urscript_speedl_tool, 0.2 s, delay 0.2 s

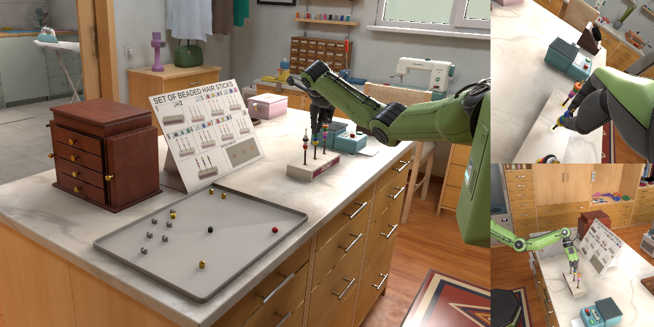R 251 403 1385, -6 100 5, 59 0 81, 2, tips 15 35 125, 15 60 126, 7 44 65, -10 42 58. Base. Camera 551, 1 36 93, 100 -4 0

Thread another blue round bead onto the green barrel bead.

speedl(in_tool([0.004, 0.002, -0.024, 0.00, 0.00, -0.02]), a=5)
rq_move(234)
set_thumb([0.000, -0.019, 0.001])
set_index([-0.005, 0.022, 0.002])
set_middle([0.000, 0.000, 0.000])
set_ring([0.000, 0.000, 0.000])
set_base([0.000, 0.000, 0.00])
